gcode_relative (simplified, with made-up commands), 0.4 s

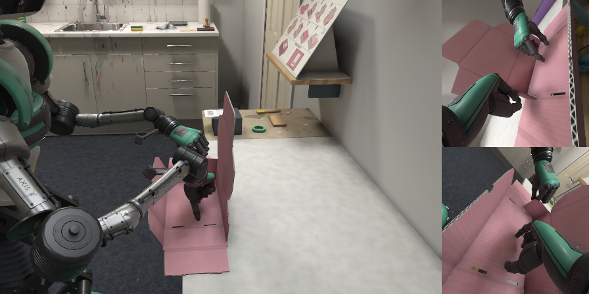R 468 -95 817, 12 -3 -99, 26 96 0, 41, tips 14 10 125, 14 88 126, 6 44 72, -10 40 64, -21 40 58. L 526 87 848, 50 -22 -83, -33 85 -42, 0, tips 14 -38 125, 18 -49 125, 6 -44 72, -10 -40 64, -21 -39 58. Base. Camera 279 -937 1415, 26 86 -43, 96 -28 1

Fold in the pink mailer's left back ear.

T1 G91 G1 X0.0 Y0.0 Z0.0 A0.0 B0.0 C0.0 S48.9
T2 G91 G1 X-5.5 Y-47.8 Z-4.9 A10.4 B3.7 C0.6 S0.0
